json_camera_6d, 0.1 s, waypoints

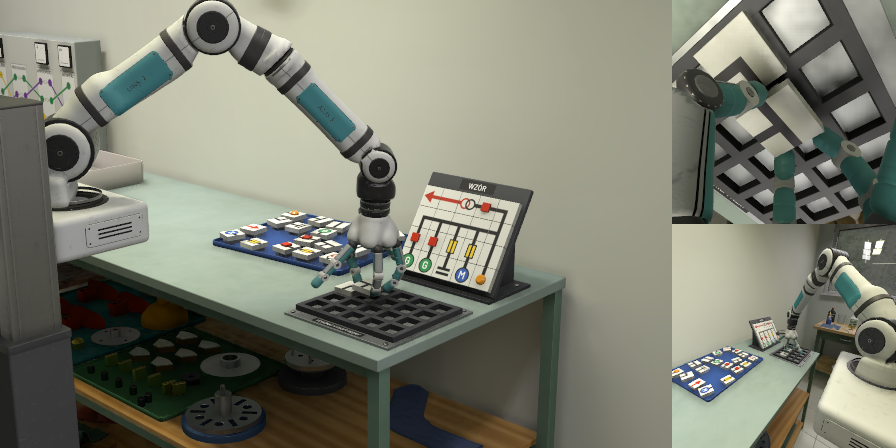R 69 120 2026, -4 95 32, 72 25 -65, 49, tips 0 -34 147, 118 -38 124, 19 26 146, -18 26 146, -118 -38 124. Base. Camera 1574, -1 -96 -27
{"arm": {"position": [0.069, 0.120, 2.026], "rotation": [0.698, -0.203, 0.687, 0.715, 0.251, -0.652], "gripper": 0.049, "thumb": [0.000, -0.034, 0.147], "index": [0.118, -0.038, 0.124], "middle": [0.019, 0.026, 0.146], "ring": [-0.018, 0.026, 0.146], "little": [-0.118, -0.038, 0.124]}, "base": [0.000, 0.000, 0.000]}

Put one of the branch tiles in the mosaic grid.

{"arm": {"position": [0.069, 0.128, 2.026], "rotation": [0.698, -0.203, 0.687, 0.715, 0.252, -0.652], "gripper": 0.034, "thumb": [0.000, -0.026, 0.144], "index": [0.117, -0.038, 0.124], "middle": [0.017, 0.021, 0.145], "ring": [-0.016, 0.021, 0.145], "little": [-0.117, -0.038, 0.124]}, "base": [0.000, 0.000, 0.000]}
